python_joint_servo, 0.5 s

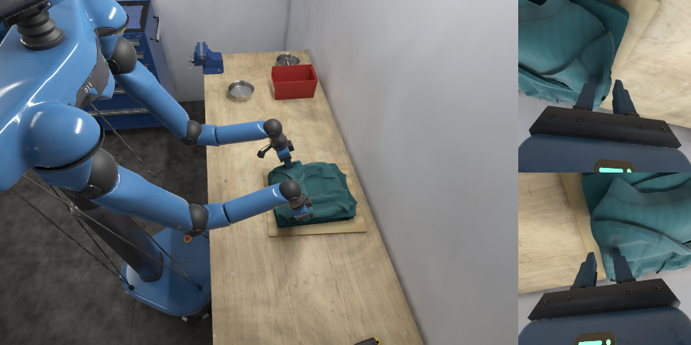R joints -8 22 81 1 -81 6, 649 -129 989, 37 8 -92, -4 100 7, 32. L joints -10 21 82 -1 -82 13, 639 122 989, 37 -5 -93, -4 100 -7, 32. Torso joints 817. Base. Camera 373 -624 1991, 11 57 -81, 99 -14 3
right.servo_j([-0.142, 0.392, 1.406, 0.025, -1.408, 0.111])
right.gripper.move(0.032)
left.servo_j([-0.170, 0.374, 1.439, -0.010, -1.433, 0.221])
left.gripper.move(0.032)
torso.move(0.817)
base.move(0.000, 0.000, 0.000)

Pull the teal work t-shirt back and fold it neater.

right.servo_j([-0.141, 0.394, 1.419, 0.026, -1.422, 0.110])
left.servo_j([-0.167, 0.370, 1.457, -0.011, -1.441, 0.218])
